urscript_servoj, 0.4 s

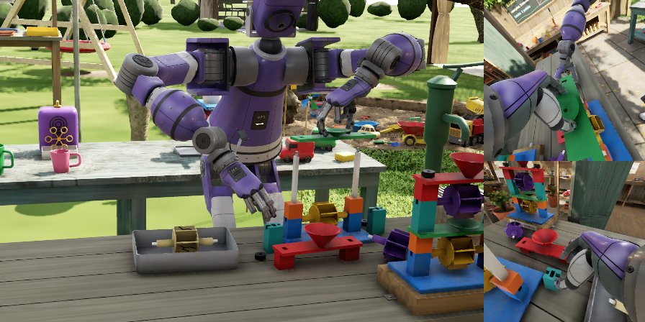R joints 125 57 -122 98 80 -16 54, 577 -180 111, -3 50 -87, 100 7 0, 44, tips 15 17 125, 24 76 125, 6 76 125, -10 40 66. L joints 134 32 -95 82 127 -65 -35, 533 22 300, -10 -2 -99, -13 99 0, 56, tips 15 -10 124, 24 -82 125, 6 -81 125, -10 -42 56. Torso joints 383. Base. Camera 2097 -772 665, -91 32 -25, 32 95 4
servoj([2.1846, 0.9897, -2.1283, 1.7083, 1.4024, -0.2838, 0.9468]) # right
rq_move(138) # right
set_thumb([0.015, 0.017, 0.125]) # right
set_index([0.024, 0.076, 0.125]) # right
set_middle([0.006, 0.076, 0.125]) # right
set_ring([-0.010, 0.040, 0.066]) # right
servoj([2.3328, 0.5555, -1.6642, 1.4326, 2.2146, -1.1419, -0.6130]) # left
rq_move(105) # left
set_thumb([0.015, -0.010, 0.124]) # left
set_index([0.024, -0.082, 0.125]) # left
set_middle([0.006, -0.081, 0.125]) # left
set_ring([-0.010, -0.042, 0.056]) # left
set_torso([0.383])
set_base([0.000, 0.000, 0.0000])

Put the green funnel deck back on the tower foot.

servoj([2.1846, 0.9900, -2.1282, 1.7088, 1.4010, -0.2835, 0.9479]) # right
rq_move(137) # right
set_index([0.024, 0.077, 0.125]) # right
set_middle([0.006, 0.077, 0.125]) # right
set_ring([-0.010, 0.041, 0.066]) # right
servoj([2.3004, 0.5458, -1.6636, 1.4518, 2.1960, -1.1189, -0.6240]) # left
rq_move(144) # left
set_thumb([0.016, -0.032, 0.121]) # left
set_index([0.023, -0.069, 0.123]) # left
set_middle([0.006, -0.071, 0.123]) # left
set_ring([-0.010, -0.041, 0.057]) # left
